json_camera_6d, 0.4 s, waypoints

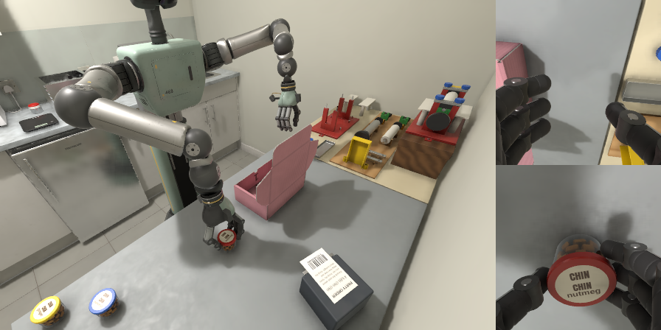R -66 222 666, 18 86 48, 69 -46 57, 48, tips 0 -31 144, 23 28 146, 0 35 147, -23 28 146. L 186 -174 961, 14 90 41, 70 -38 60, 49, tips 0 34 145, 23 -33 146, 0 -33 147, -23 -33 146. Base. Camera 613, -4 -80 -59
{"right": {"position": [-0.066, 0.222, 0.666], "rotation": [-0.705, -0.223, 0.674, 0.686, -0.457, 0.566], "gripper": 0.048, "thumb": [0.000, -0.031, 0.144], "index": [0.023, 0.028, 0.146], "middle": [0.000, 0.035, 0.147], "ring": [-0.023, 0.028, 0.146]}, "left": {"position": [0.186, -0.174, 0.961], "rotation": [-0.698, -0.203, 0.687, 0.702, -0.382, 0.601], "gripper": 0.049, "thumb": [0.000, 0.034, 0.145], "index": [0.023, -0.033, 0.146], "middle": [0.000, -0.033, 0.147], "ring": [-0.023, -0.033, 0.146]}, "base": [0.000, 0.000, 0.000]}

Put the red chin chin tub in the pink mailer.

{"right": {"position": [-0.071, 0.162, 0.631], "rotation": [-0.705, -0.220, 0.674, 0.687, -0.450, 0.571], "gripper": 0.034, "thumb": [0.000, -0.022, 0.142], "index": [0.023, 0.025, 0.146], "middle": [0.000, 0.023, 0.145], "ring": [-0.023, 0.025, 0.146]}, "left": {"position": [0.186, -0.174, 0.961], "rotation": [-0.698, -0.203, 0.687, 0.702, -0.382, 0.601], "gripper": 0.050, "thumb": [0.000, 0.034, 0.145], "index": [0.023, -0.032, 0.146], "middle": [0.000, -0.033, 0.147], "ring": [-0.023, -0.033, 0.146]}, "base": [0.000, 0.000, 0.000]}
